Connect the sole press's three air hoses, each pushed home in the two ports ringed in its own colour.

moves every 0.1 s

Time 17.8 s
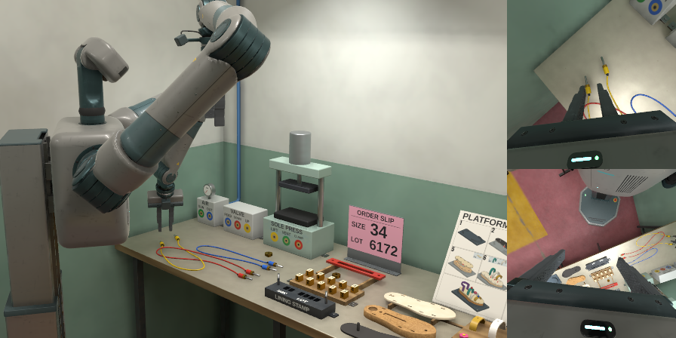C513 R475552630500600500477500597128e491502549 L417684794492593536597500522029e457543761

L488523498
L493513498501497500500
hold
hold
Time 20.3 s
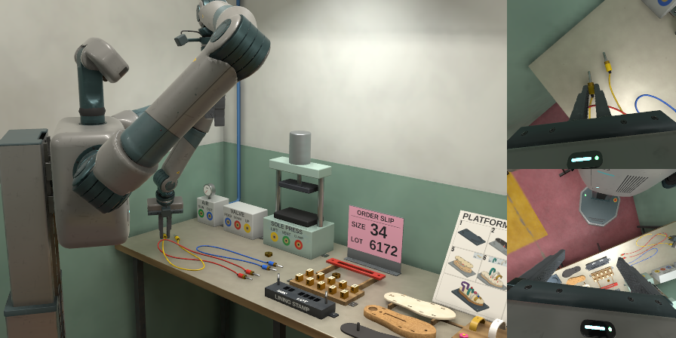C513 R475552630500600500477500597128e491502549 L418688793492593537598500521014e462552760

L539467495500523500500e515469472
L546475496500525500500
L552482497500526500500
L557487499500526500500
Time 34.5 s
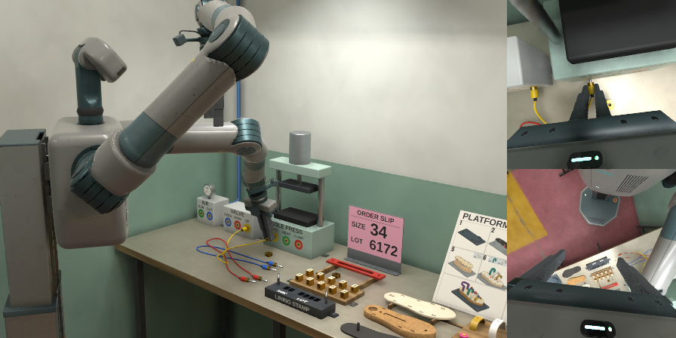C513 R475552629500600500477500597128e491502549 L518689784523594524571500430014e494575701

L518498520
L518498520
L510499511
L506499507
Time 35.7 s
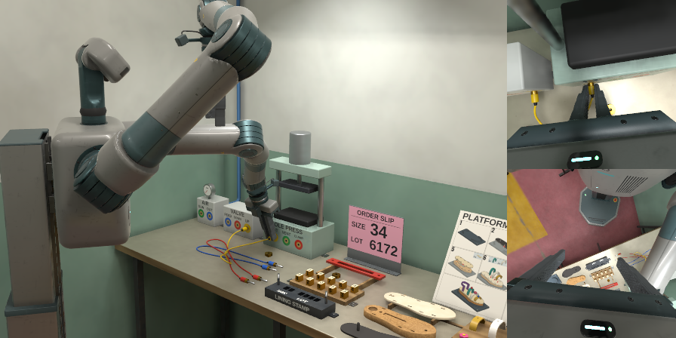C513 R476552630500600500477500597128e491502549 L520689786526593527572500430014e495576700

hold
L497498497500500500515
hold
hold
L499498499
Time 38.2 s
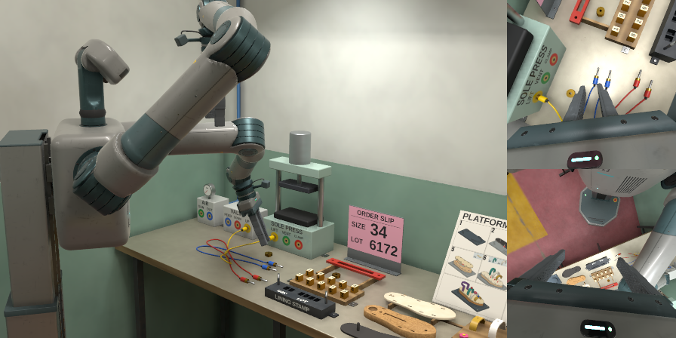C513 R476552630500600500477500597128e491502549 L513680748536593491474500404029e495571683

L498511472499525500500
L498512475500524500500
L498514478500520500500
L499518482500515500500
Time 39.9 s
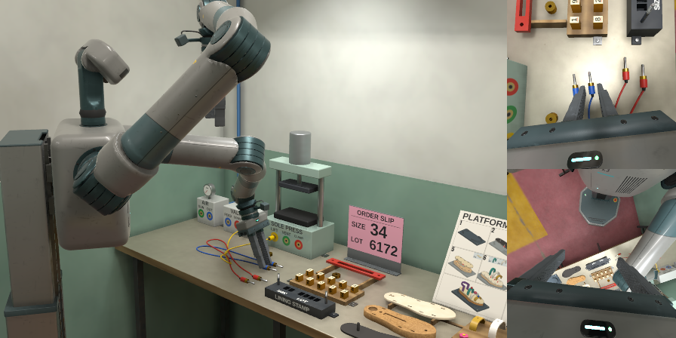C513 R476552630500600500477500597128e491502549 L513697736530593479443500418029e495585681

L499504500
hold
hold
L499499500500500499471
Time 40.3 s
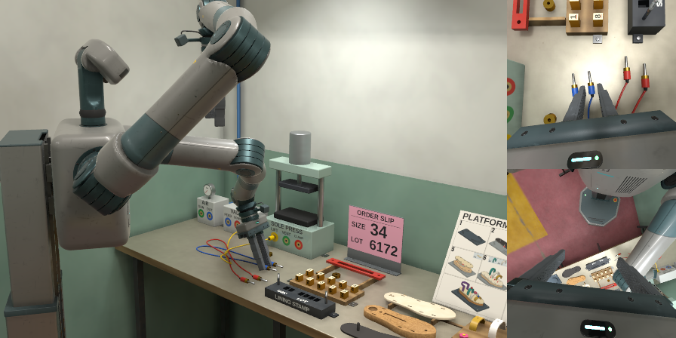C513 R476552630500600500477500597128e491502549 L513698736530593479443500418029e495586681

hold
hold
hold
L499497500
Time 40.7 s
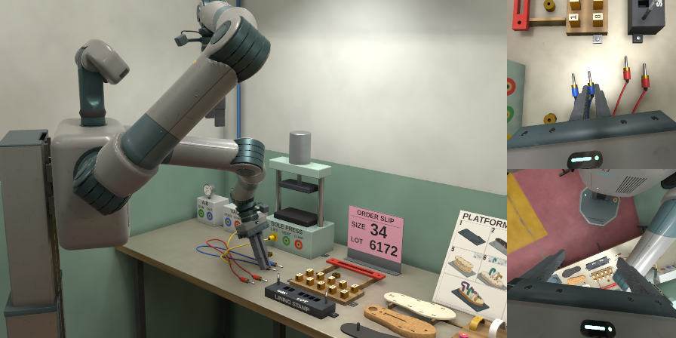C513 R476552630500600500477500597128e491502549 L513698736531593479443501418014e495586681

L498489501
L496478503
L488466510500496500500
L480459518499490500500
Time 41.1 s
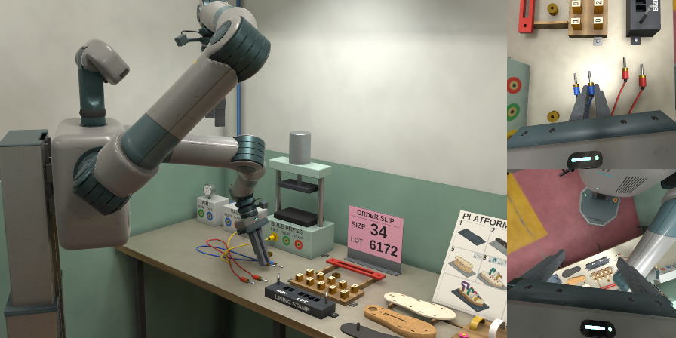C513 R476552630500600500477500597128e491502549 L512693737531593479443501418014e495583681

L473461526499484500500
L469467532499479500500e500475521
L467475536500476500500
L465481539500475500500
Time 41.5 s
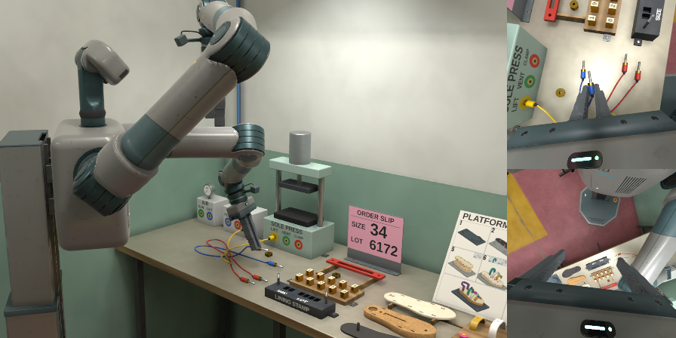C513 R476552630500600500477500597128e491503549 L504682746535592485460500408014e496575686

L463485542500475501500
L462488545500475500500
L462491548500474500500
L462493550500474500500
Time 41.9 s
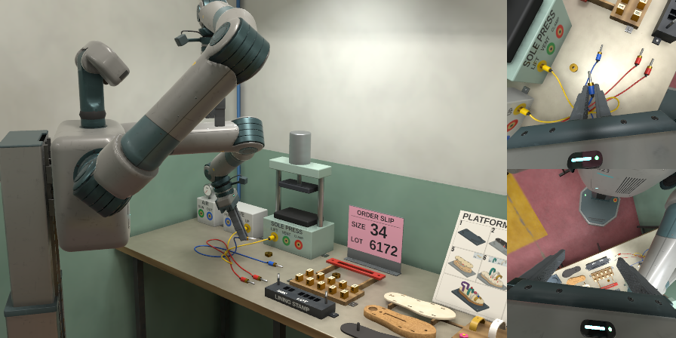C513 R476552630500600500477500597128e491503549 L493678760538592495486500401014e495572696

L462495551500474500500
L462497552500475500500
L463499553500475500500
L465500554500474500500
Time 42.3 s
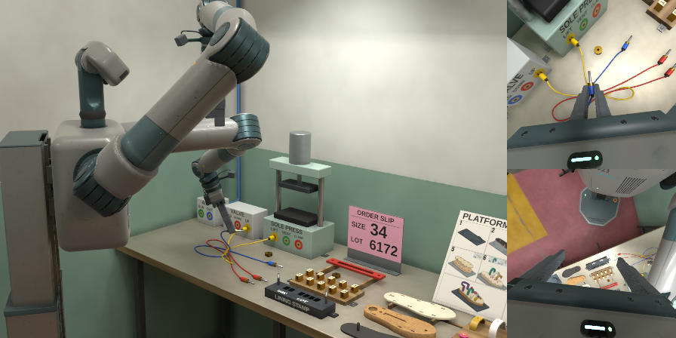C513 R476552630500600500477500597128e491503549 L482678776538592505513499401014e493572710

L467502555501474500500
L468503556501474500500
L470505556501474500500
L473506557501474500500
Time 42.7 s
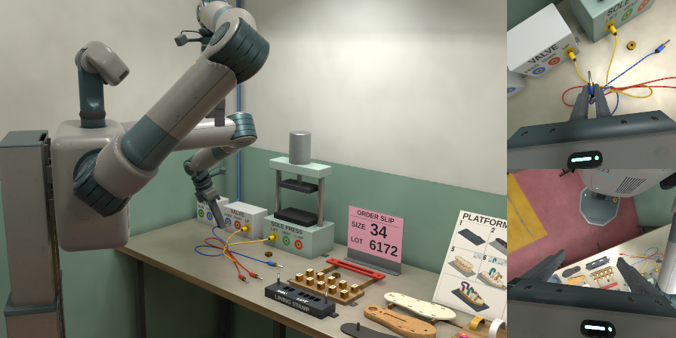C513 R476552630500600500477500597128e491503549 L473679791536592513537499407014e489573723

L477508556501474500500
L481511555501475500500
L487514554501478500500e485509531
L493517551501481500500
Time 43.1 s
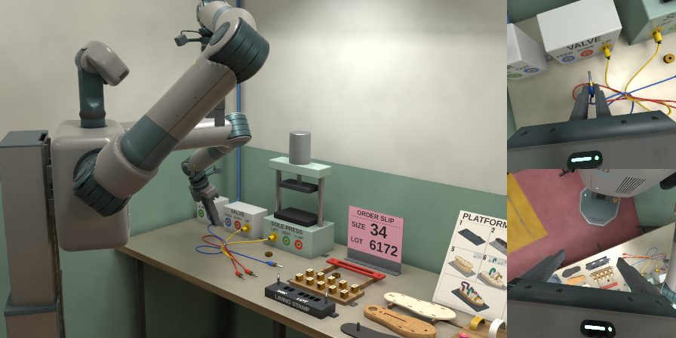C513 R475552630500600500477500597128e491503549 L466682810530593523563499422014e484575734

L499517542501487500500
L504516532
L505511520
L504506510
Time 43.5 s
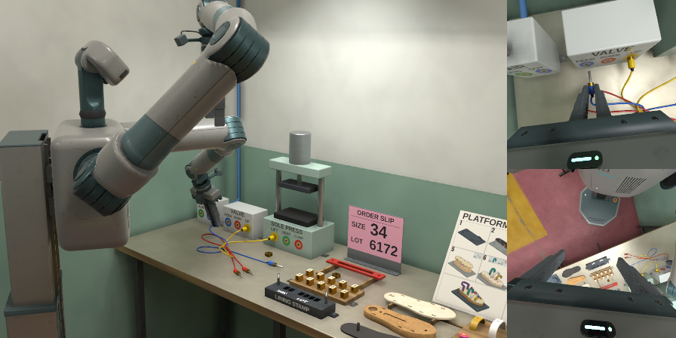C513 R475552630500600500477500597128e491503549 L466688821527593527571499430014e480579740

L502502504
hold
hold
hold
hold
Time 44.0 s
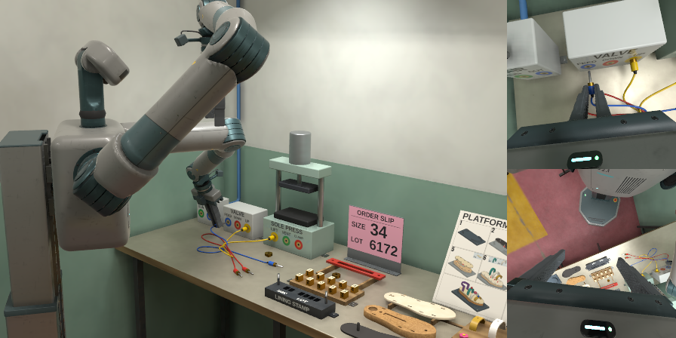C513 R475552630500600500477500597128e491503549 L467689823527592527571500430014e480580741

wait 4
L501498501
L504498503500500501500
L507498507
L510498510
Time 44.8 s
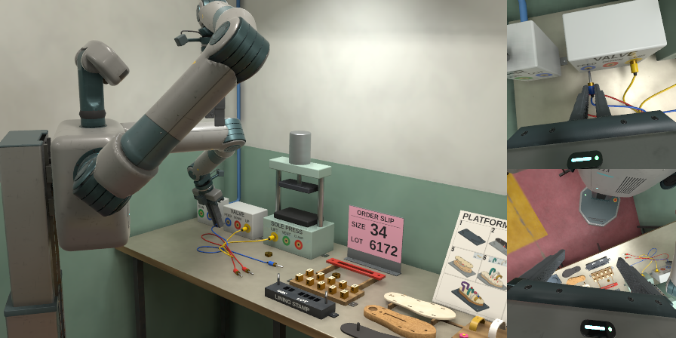C513 R475552630500600500477500597128e491503549 L469689824527593527571500430014e480580741

L512498513
L513498514
L514498513
L513498512
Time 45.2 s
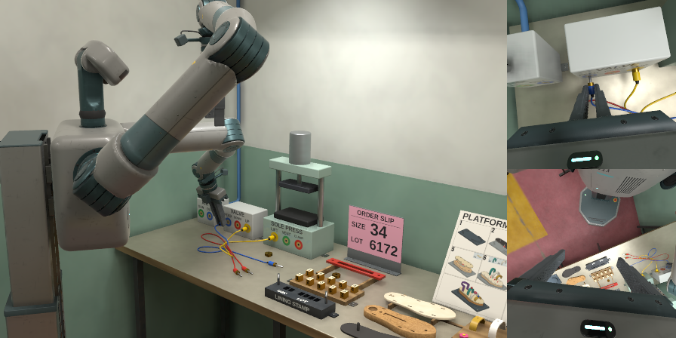C513 R475552630500600500477500597128e491503549 L471689828526593527572500430014e479581743

L513498512501500499500
L514498513
L515499515
L517499517
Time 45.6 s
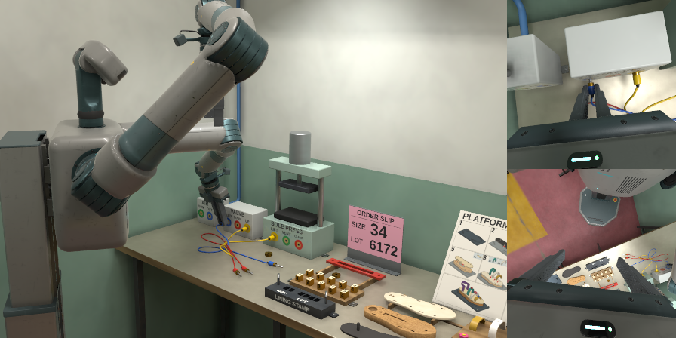C513 R475552629500600500477500597128e491503549 L473689829524594525572500430014e478582744

L516498516
L514498514
L510498509
L507498506
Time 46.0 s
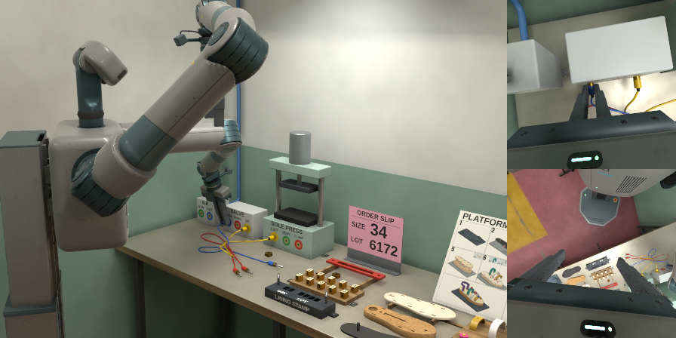C513 R475552629500600500477500597128e491503549 L474689831524594524572500430014e477582745

L503498502
L500498499
L499498498
L498498497
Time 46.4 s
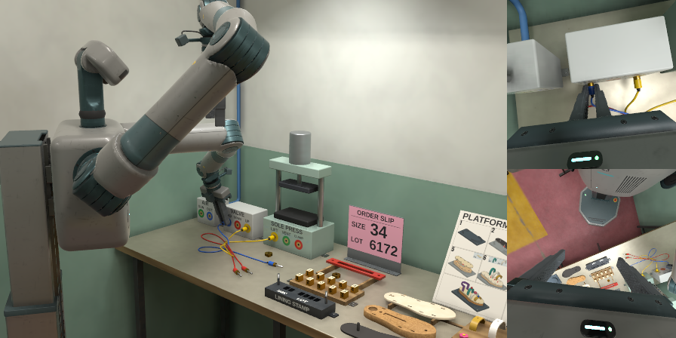C513 R476552631500600500477500597128e491503549 L475689831525593526572500430014e478582744

hold
L499497497
hold
hold
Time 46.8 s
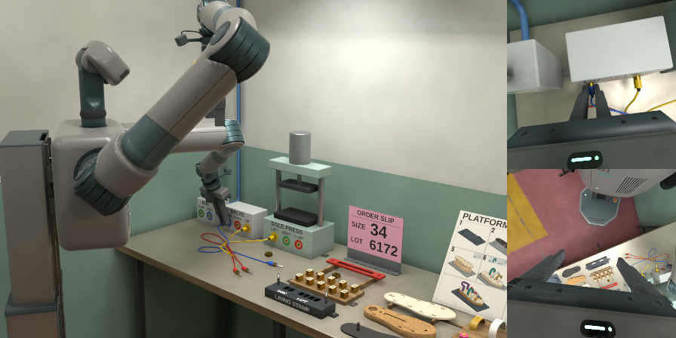C513 R476552631500600500477500597128e491503549 L474689831526593527572500430014e479582743

L499497497501500499515
hold
hold
hold
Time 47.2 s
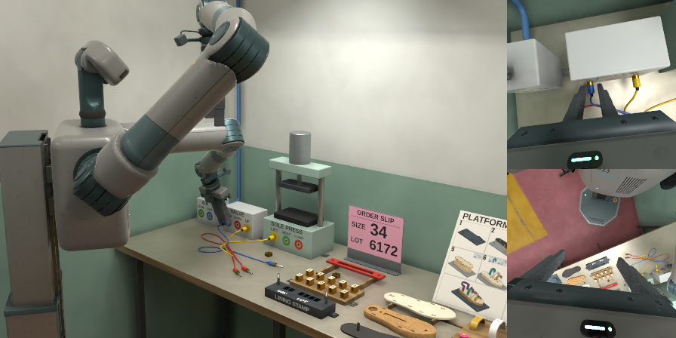C513 R475552630500600500477500597128e491503549 L474688830526593527572500430029e479581743

L499498498
L499488492500501500500
L500477483500502500500
L504470471500509500500
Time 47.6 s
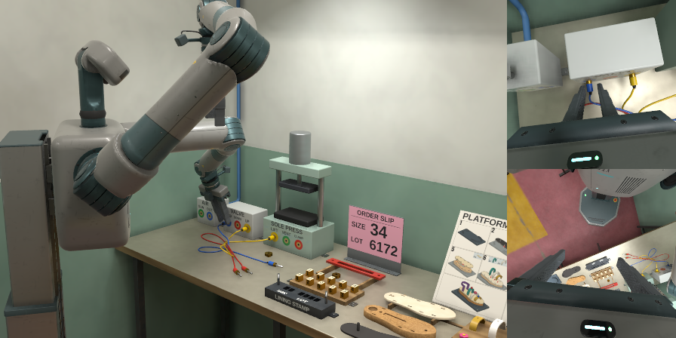C513 R476552631500600500477500597128e491503549 L474685828527593527571500429029e480579741

L510470461500516500500
L514476456500522500500e512477477
L518481453499525500500e512482476
L521486451499526500500e512487475
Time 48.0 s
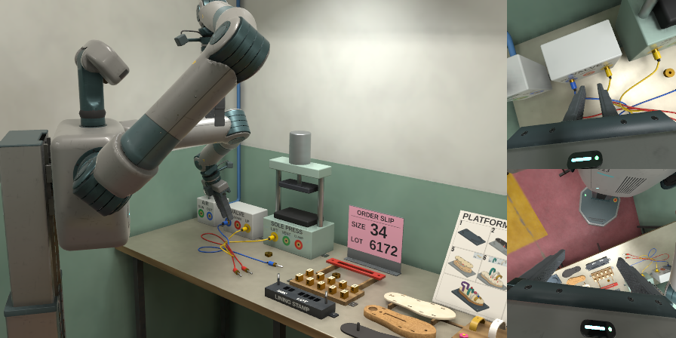C513 R475552630500600500477500597128e491503549 L479678815532592521554500416029e484572734

L523489449499526500500e513492472
L526492447499526500500e513493470
L527494445500526500500
L529495444500527500500
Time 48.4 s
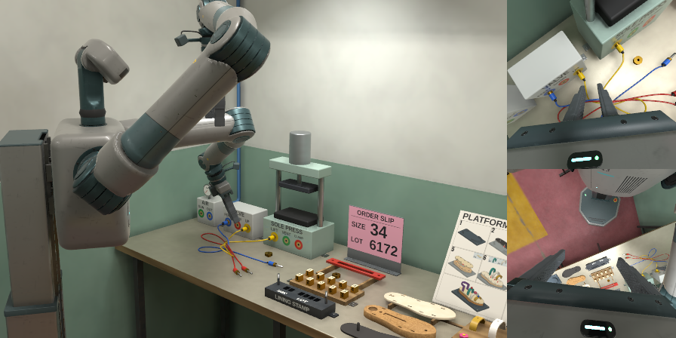C513 R476552630500600500477500597128e491502549 L487676799536593511528500404029e488569725

L530497443500527500500
L530499443499527500500
L531501443499526500500
L531502443499526500500
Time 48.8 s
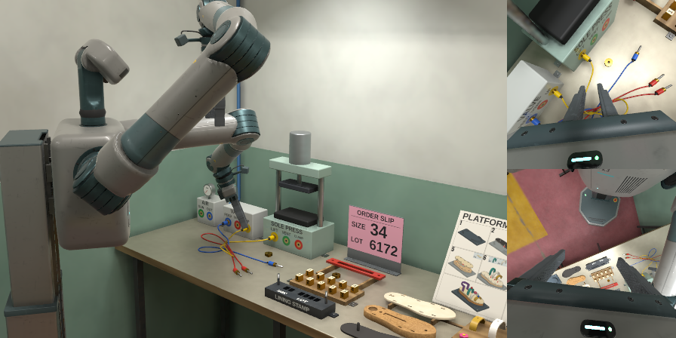C513 R476552630500600500477500597128e491502549 L496676782538593500500500400029e491569714

L532504443500526500500
L532506443500527500500
L532508444500527500500e506505466
L531510446499527500500
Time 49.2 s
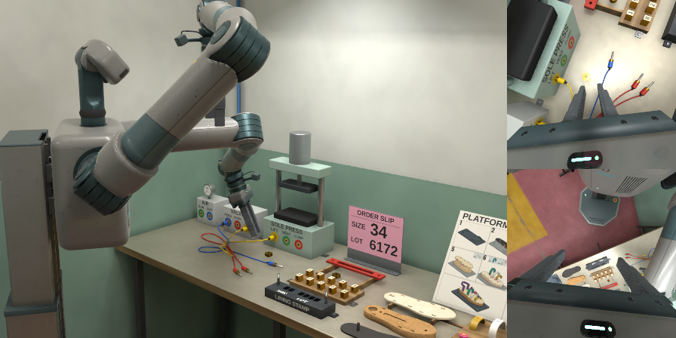C513 R476552630500600500477500597128e491502549 L506678764536593490472500404029e494570701

L530512449499526500500
L529515452499525500500
L526519456500523500500
L521522464500517500500
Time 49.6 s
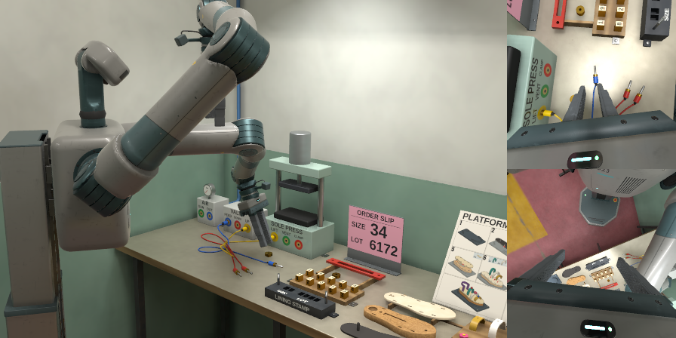C513 R476552630500600500477500597128e491503549 L515683750532593481448500415029e495573692

L516523473500511499500
L509518484
L504512492
hold
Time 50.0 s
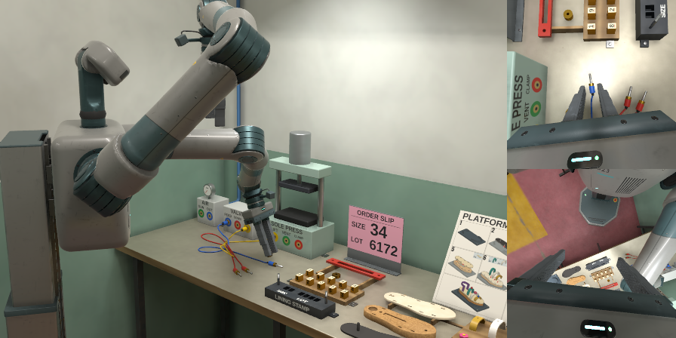C513 R476552630500600500477500597128e491503549 L519689744531593478442500418029e496578689

L500501499500500500500
hold
hold
L499499500
hold
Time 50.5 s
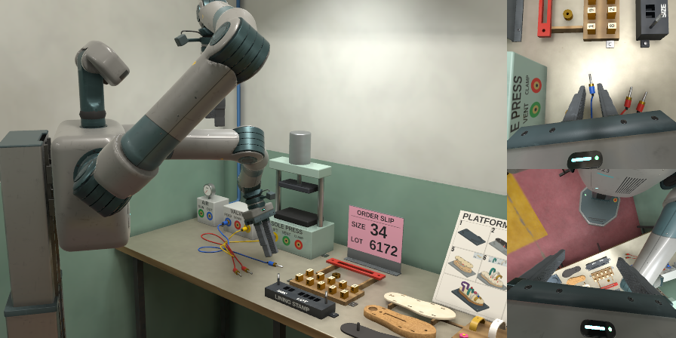C513 R476552630500600500477500597128e491503549 L519689744531593478442500418029e496578689

hold
hold
L498500500
L498500501
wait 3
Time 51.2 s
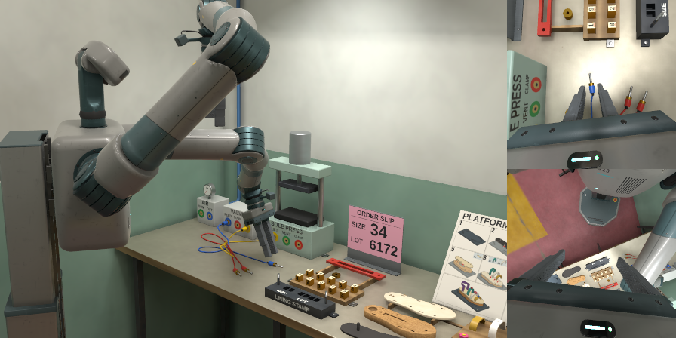C513 R476552630500600500477500597128e491503549 L519689745531593478442500418029e496578689

L499509500
L500518500500499500500
L500524499
L500523500
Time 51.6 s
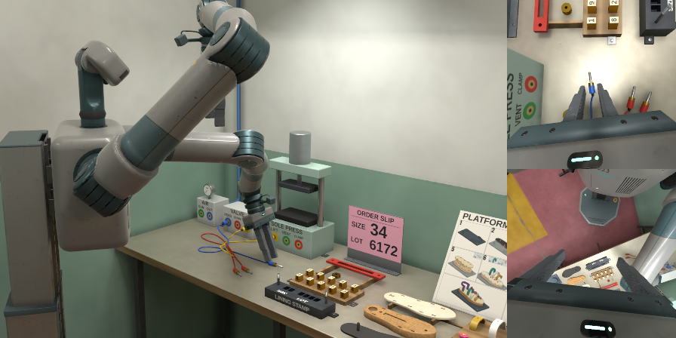C513 R476552630500600500477500597128e491503549 L519693745531593478443500418029e495582690

L499517500
L499510500
hold
hold
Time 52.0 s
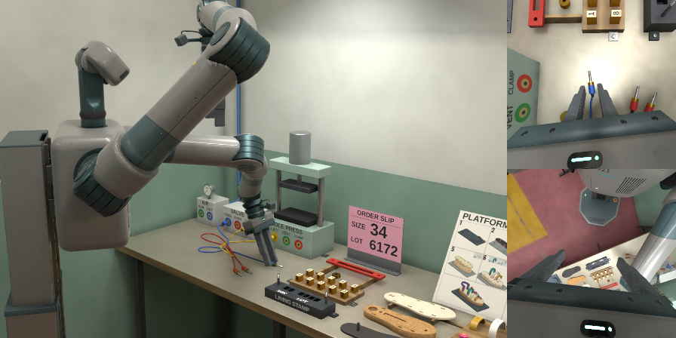C513 R476552630500600500477500597128e491503549 L519698745531593479443500418029e495585691

hold
L499499499500500500471
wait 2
L499499500
L499497500
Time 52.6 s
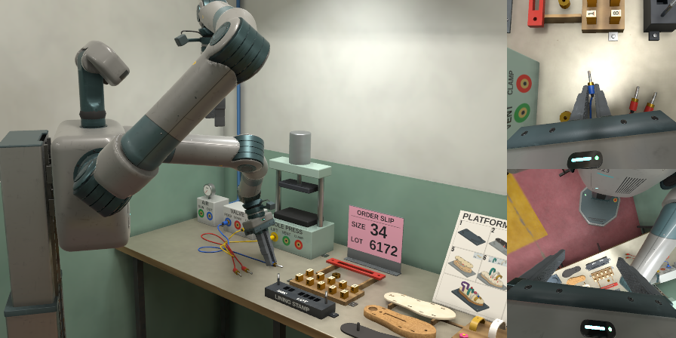C513 R476552630500600500477500597128e491503549 L519698745531593479443500418014e495585690

L497488501
L494477504e500483502
Re503499500 L485464511500496500500
L475456520500492500500
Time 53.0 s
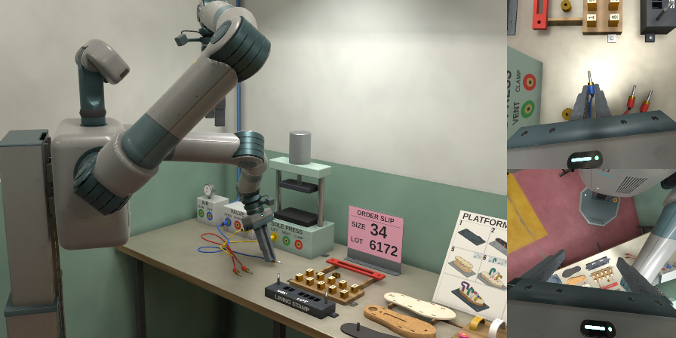C513 R476552630500600500477500597128e491502549 L517693746531593479443500418014e495581690

L464458529500485500500
L458463536500480500500
L453471542500476500500e496478530
L450477546499474500500
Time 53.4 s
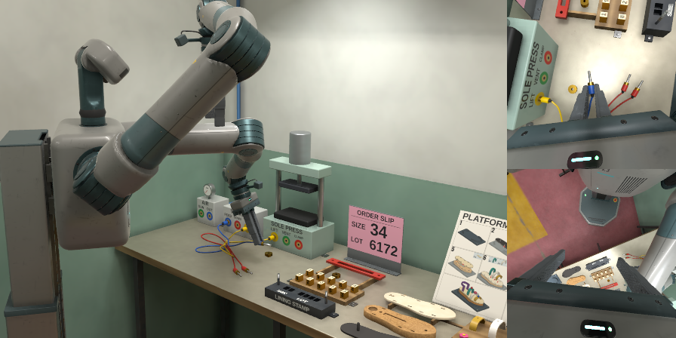C513 R476552630500600500477500597128e491502549 L508682754534593484456500410014e495572695

L447483549499473500500
L446486552500473500500
L445490554500474500500
L445492556501474500500
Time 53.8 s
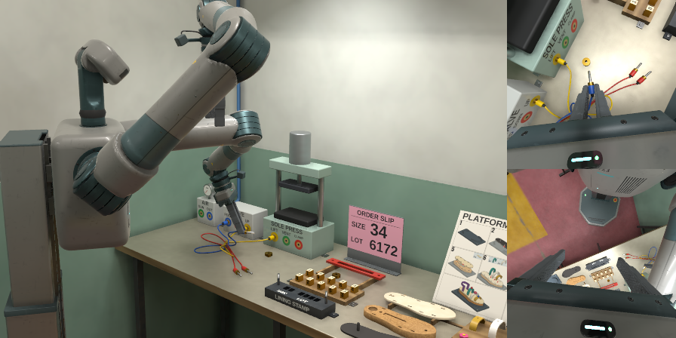C513 R476552630500600500477500597128e491503549 L492677769537593493483500401014e493569709

L446495557500475500500
L447497558500475500500
L448499559500475500500
L449500560501474500500
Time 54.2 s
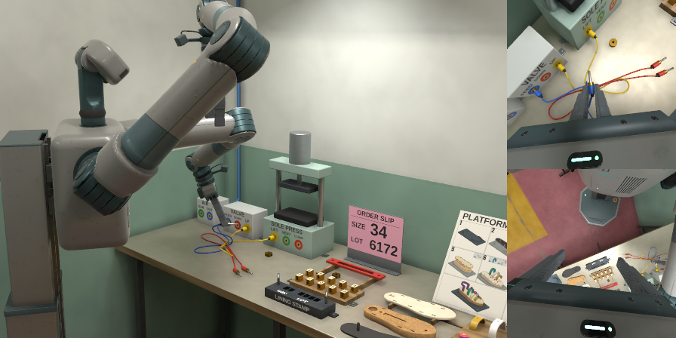C513 R476552630500600500477500597128e491503549 L476675787538592503510499401014e487569725

L450502560501474500500
L451503562501474500500e474506549
L453506563501474500500
L455508564501474500500
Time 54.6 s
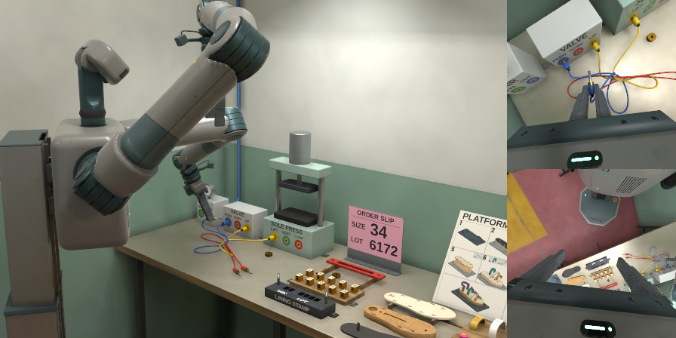C513 R476552630500600500477500597128e491502549 L460677809535592514540499408014e480571741

L459511565501474500500
L464513564501474500500
L472517562501477500500
L480520557502481501500
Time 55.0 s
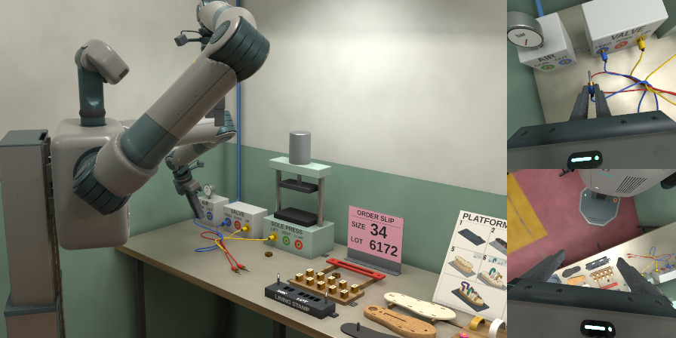C513 R475552630500600500477500597128e491502549 L449681826531593522561499421014e471576754

L491521547502488500500
L499519535
L503513521501497500500
L502507511
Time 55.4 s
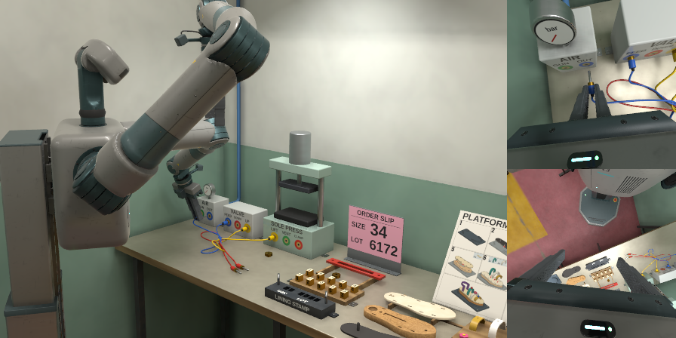C513 R476552630500600500477500597128e491503549 L447688842527592527571499430014e465582760

L501502504
hold
hold
hold
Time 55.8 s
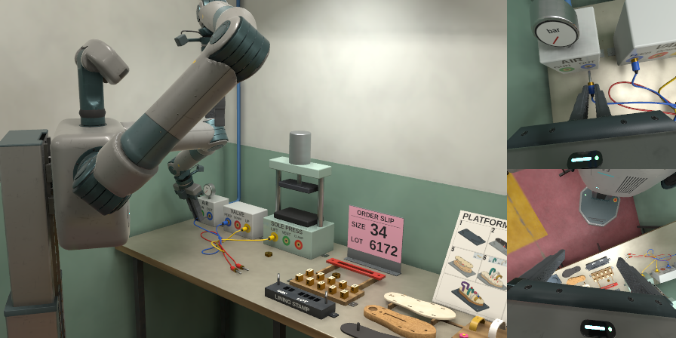C513 R476552630500600500477500597128e491503549 L447689843527592527572500430014e464583761

hold
hold
L500498498
hold
hold
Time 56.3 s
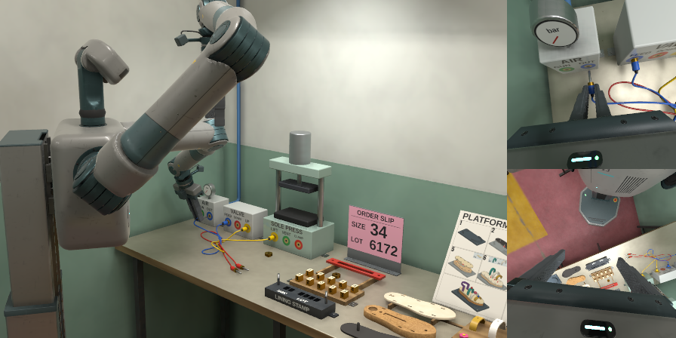C513 R475552630500600500477500597128e491503549 L447689843527592527572500430014e465583760

hold
hold
L501498501501500499500
L503498504502500499500
L507498507
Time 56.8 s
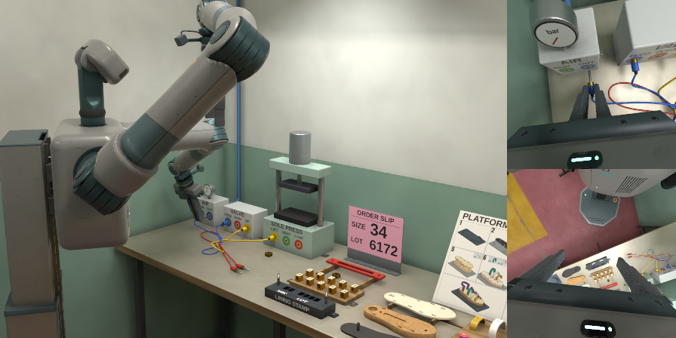C513 R475552630500600500477500597128e491503549 L448689843527592528572500430014e465583760

L510499510
L512499512501500499500
L513499514
L514498513
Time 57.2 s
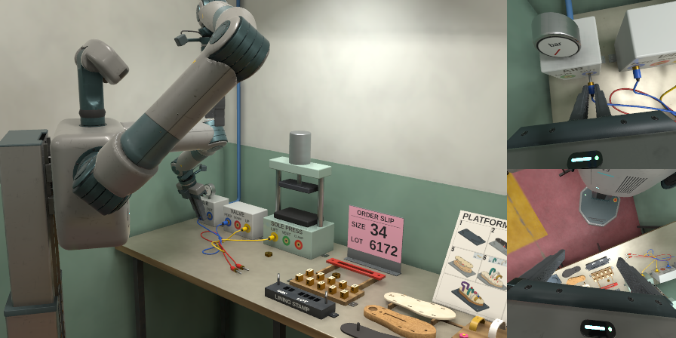C513 R475552630500600500477500597128e491503549 L451689847528592529572500431014e464584761

L513498512
L514498513
L514498513
L516499515
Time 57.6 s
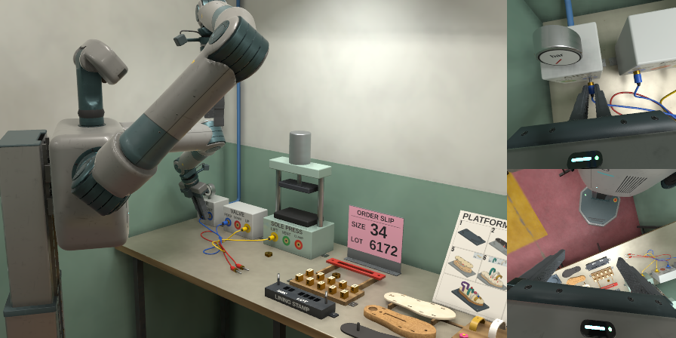C513 R475552630500600500477500597128e491503549 L452689848527592527572500430014e463586762

L517499517
L518499518
L517499517
L512499511
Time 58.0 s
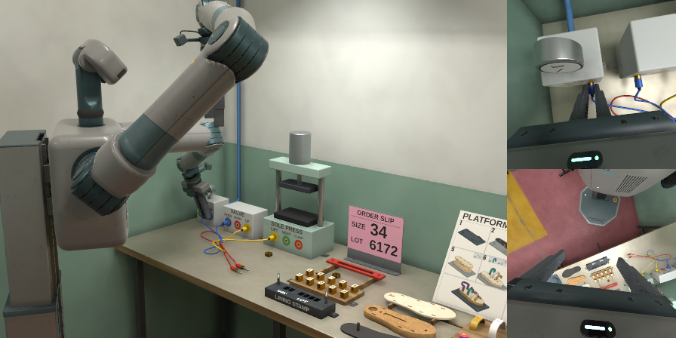C513 R475552630500600500477500597128e491503549 L454689850526593526572499430014e462587763

L507498506
L503498502e502495499
L501498499e503494498
L500498497e502494499
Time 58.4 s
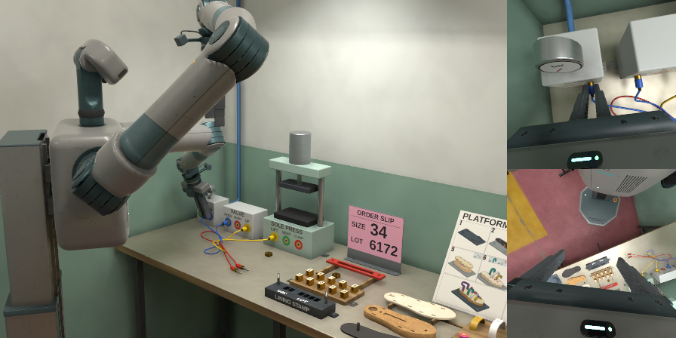C513 R476552630500600500477500597128e491503549 L454689850526593527572500430014e463586762

L499498497
L499498497
hold
hold
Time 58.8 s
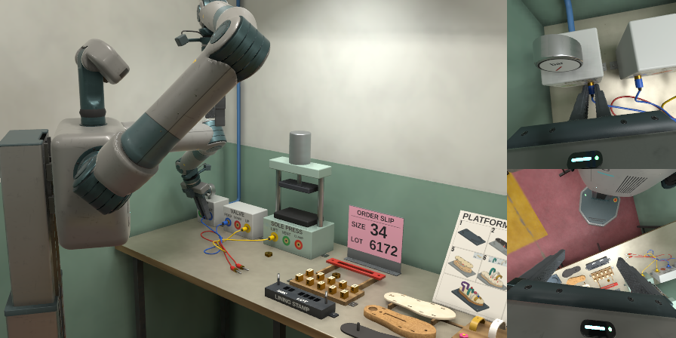C513 R476552631500600500477500597128e491502549 L454689850527592529572500430014e463585762

hold
L499498497500501499515
hold
hold
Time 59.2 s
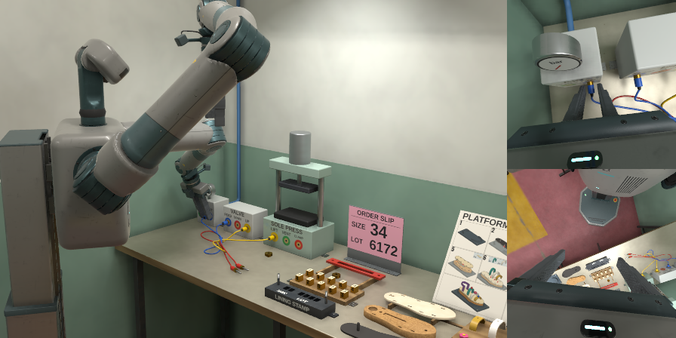C513 R476552630500600500477500597128e491502548 L454689850528592528571500430029e463585762

hold
L499497498
L499488491
L499477482501501500500
